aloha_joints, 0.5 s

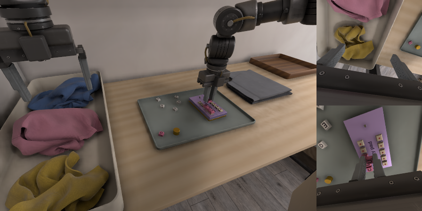R joints 103 72 -116 107 -76 0 -29, 417 -510 70, -1 0 -100, -44 -90 0, 17. L joints 120 -11 -116 69 -70 39 149, 550 -35 252, 0 0 -100, -36 -93 0, 110. Torso joints 688. Camera 192 21 423, 56 -58 -59, -71 -70 1
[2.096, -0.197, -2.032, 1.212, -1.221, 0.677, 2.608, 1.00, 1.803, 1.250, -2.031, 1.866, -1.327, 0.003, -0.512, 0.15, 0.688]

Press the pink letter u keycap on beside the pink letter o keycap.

[2.094, -0.197, -2.033, 1.210, -1.221, 0.678, 2.607, 1.00, 1.763, 1.197, -2.028, 1.796, -1.282, 0.008, -0.587, 0.00, 0.688]
